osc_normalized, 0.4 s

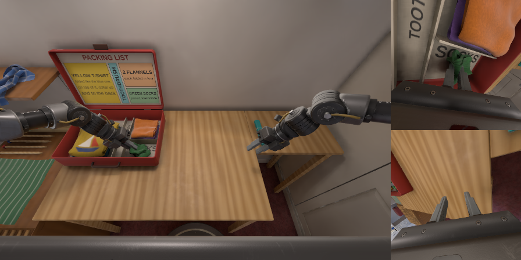R 461 -246 131, 2 47 -88, -3 -88 -47, 40. L 518 303 46, -1 -50 -87, 18 -85 49, 9. Base. Head 0 52. Camera 126 0 691, 62 0 -79, 0 -100 0

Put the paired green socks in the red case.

[0.000, 0.000, 0.000, 0.000, 0.000, 0.000, 0.27, 0.000, 0.012, 0.005, 0.000, 0.000, 0.000, 0.56, 0.000, 0.000, 0.000, 0.000, 0.000]
